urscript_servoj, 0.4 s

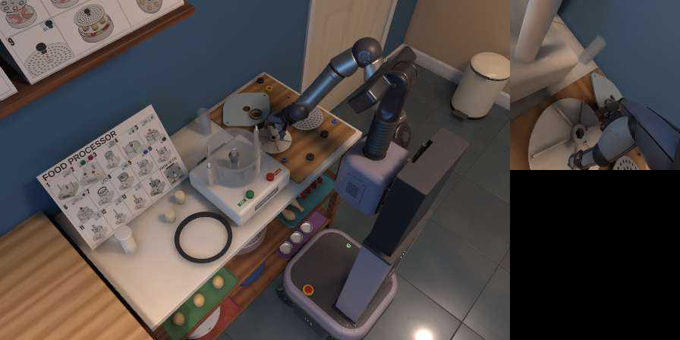R joints 148 7 28 125 -110 -30 117, 460 -32 58, 0 0 -100, 100 0 0, 49, tips 13 -1 104, 13 83 105, 5 37 62, -8 34 55. Torso joints 628. Base. Camera -237 811 1257, 42 -44 -80, -72 -69 0
servoj([2.5841, 0.1163, 0.4818, 2.1815, -1.9169, -0.5221, 2.0439])
rq_move(101)
set_thumb([0.013, -0.001, 0.104])
set_index([0.013, 0.083, 0.105])
set_middle([0.005, 0.037, 0.062])
set_ring([-0.008, 0.034, 0.055])
set_torso([0.628])
set_base([0.000, 0.000, 0.0000])

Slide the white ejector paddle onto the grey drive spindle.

servoj([2.4980, 0.1218, 0.4861, 2.1744, -2.0422, -0.5671, 2.1442])
rq_move(162)
set_thumb([0.013, 0.013, 0.104])
set_index([0.013, 0.072, 0.105])
